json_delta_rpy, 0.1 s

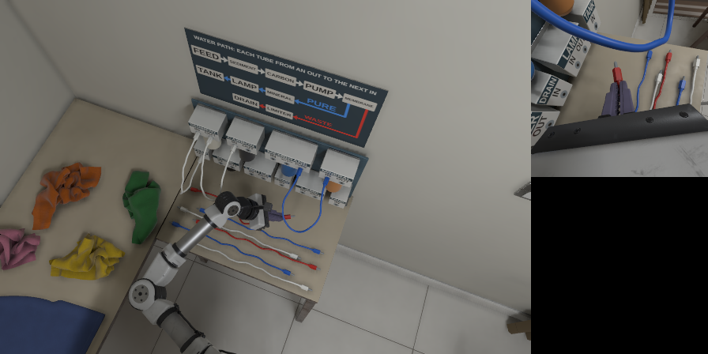R 769 -7 129, 22 -68 -70, -94 -34 4, 4. Base. Camera 302 -85 1535, 39 10 -91, 24 -97 -1

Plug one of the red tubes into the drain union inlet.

{"arm": {"position": {"x": 3.1, "y": 3.6, "z": -3.1}, "rotation": {"roll": -0.4, "pitch": 0.8, "yaw": 4.1}, "grip": 0.00}}
